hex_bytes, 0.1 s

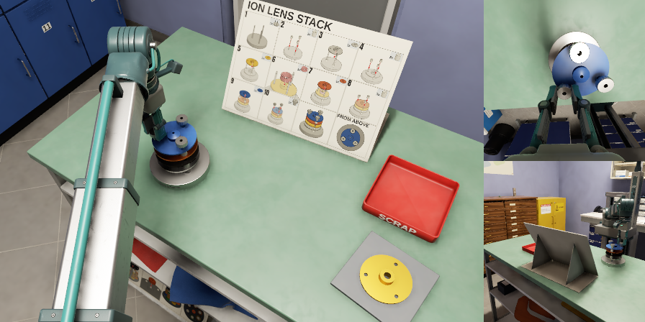R -218 703 653, 0 100 0, 81 0 -59, 23. Camera 845, -2 78 62, 100 3 0

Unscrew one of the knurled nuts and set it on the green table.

8008008007FE7FF564FF9
